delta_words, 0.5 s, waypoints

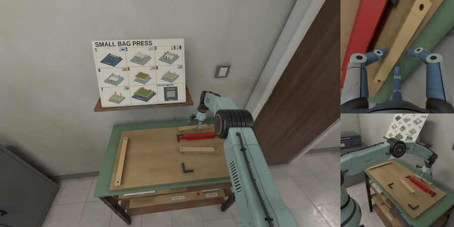R 180 689 665, -16 98 8, -15 -10 98, 51, tips 0 -34 147, 29 17 146, -29 17 147. Base. Camera 741, 0 66 75, 100 0 0

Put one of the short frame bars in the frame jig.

R down 18 tipaway 0 close 1t500500500i500500500m500500500 B499500500
